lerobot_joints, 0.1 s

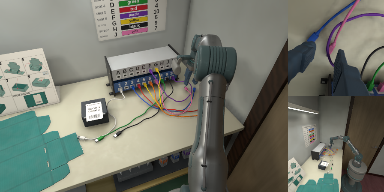R joints 23 44 68 8 64 -26, 679 -238 66, 10 10 -99, 0 100 10, 38. Torso joints 35. Base. Camera -94 175 724, 73 -15 -67, -22 -97 -2
{"j1.pos": 22.8, "j2.pos": 44.4, "j3.pos": 68.4, "j4.pos": 8.2, "j5.pos": 64.0, "j6.pos": -26.1, "grip.pos": 42, "t1.pos": 35.2, "forward.pos": 0.0, "left.pos": 0.0, "turn_left.pos": 0.0}

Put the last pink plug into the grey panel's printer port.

{"j1.pos": 23.6, "j2.pos": 44.3, "j3.pos": 67.9, "j4.pos": 9.9, "j5.pos": 64.8, "j6.pos": -25.8, "grip.pos": 42, "t1.pos": 35.2, "forward.pos": 0.0, "left.pos": 0.0, "turn_left.pos": 0.0}
